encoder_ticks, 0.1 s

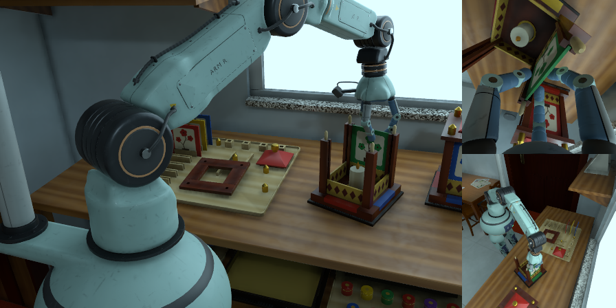R joints 28 56 54 -7 69 -5, 563 -345 171, -11 -11 -99, 93 -35 -6, 27, tips 0 -22 147, 18 11 147, -18 11 146. Torso joints 322. Base. Camera -539 -408 660, 82 35 -45, 36 -93 -6
2369,2690,2663,1965,2829,1991,27,0,-22,147,18,11,147,-18,11,146,322,0,0,2048

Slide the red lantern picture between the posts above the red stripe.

2368,2673,2657,1967,2851,1988,28,0,-22,146,18,11,147,-18,12,147,322,0,0,2048
